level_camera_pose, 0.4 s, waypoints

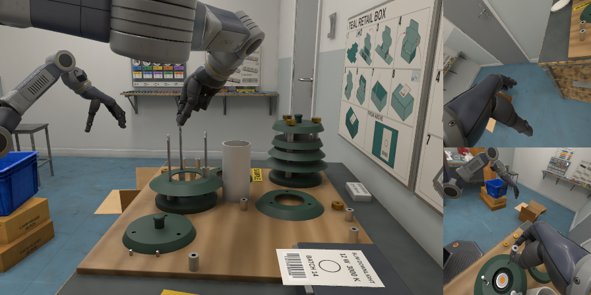R -93 122 760, -40 91 -9, -33 -5 94, 3, tips 15 33 124, 16 58 126, 6 45 63, -10 43 56, -22 42 51. L -383 202 1081, 0 100 0, -79 0 -62, 96, tips 15 12 123, 21 -106 124, 4 -106 125, -13 -107 122, -28 -104 102. Base. Camera 321, 0 25 97, 100 0 0
R477530440460591491467495594003t500500500i500500500m500500500r500500500l500500500 L404551520500600500421500438096t500500500i500500500m500500500r500500500l500500500 B500500500

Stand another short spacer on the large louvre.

R477533440460591490467495594000t501512496i502488496 L404550520
